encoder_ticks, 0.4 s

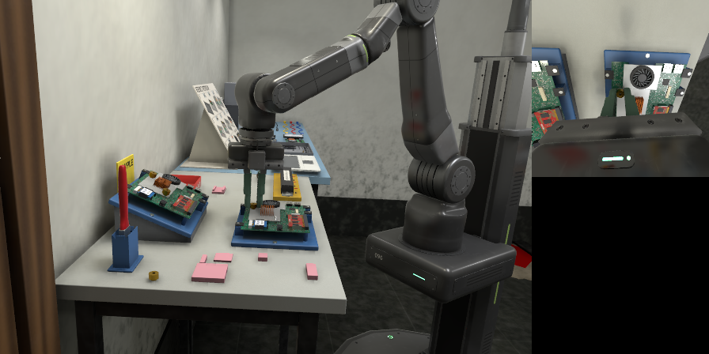R joints 3 32 83 0 65 113, 550 -92 50, 0 0 -100, -90 45 0, 14. Torso joints 301. Camera 988 629 309, -53 -82 -24, -85 53 4
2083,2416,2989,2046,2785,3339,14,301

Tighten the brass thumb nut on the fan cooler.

2084,2417,2987,2047,2788,3354,28,301
